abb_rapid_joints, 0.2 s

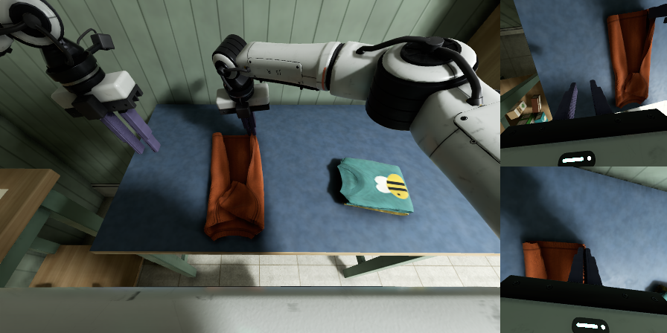R joints 91 -5 -105 52 -95 80 59, 595 -6 44, 21 -16 -96, -4 -99 16, 3. L joints 110 57 -109 104 -72 79 44, 450 246 132, 0 -18 -98, -1 -98 18, 31. Torso joints 320. Base. Head 0 54. Camera 143 0 479, 58 0 -81, 0 -100 0
T_ROB_R: MoveAbsJ [91.2,-4.8,-104.7,51.6,-95.2,80.5,59.2], vmax, fine, tool0;
T_ROB_R: g_MoveTo 3.3;
T_ROB_L: MoveAbsJ [110.5,56.9,-108.6,104.3,-72.3,78.9,43.7], vmax, fine, tool0;
T_ROB_L: g_MoveTo 30.8;
Set_torso [320.1];
Set_base [0.0,0.0,0.0];
Set_head [-0.1,54.4];

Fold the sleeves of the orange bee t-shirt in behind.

T_ROB_R: MoveAbsJ [90.4,-8.7,-106.6,48.5,-96.8,81.1,60.2], vmax, fine, tool0;
T_ROB_R: g_MoveTo 5.3;
